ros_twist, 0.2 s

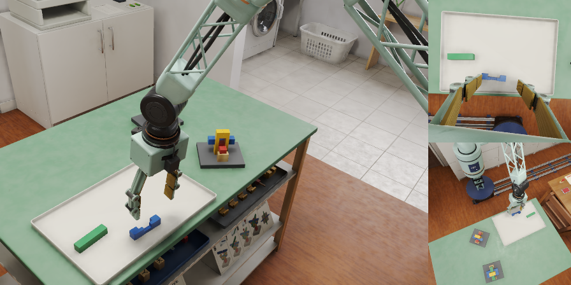R 825 184 108, 14 -3 -99, -7 -100 2, 107. Camera 215 751 890, 49 -66 -57, -76 -64 9

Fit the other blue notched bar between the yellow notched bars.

twist: {linear: {x: -0.014, y: 0.073, z: -0.103}, angular: {x: 0.00, y: -0.03, z: 0.05}}
gripper: {position: 0.107}
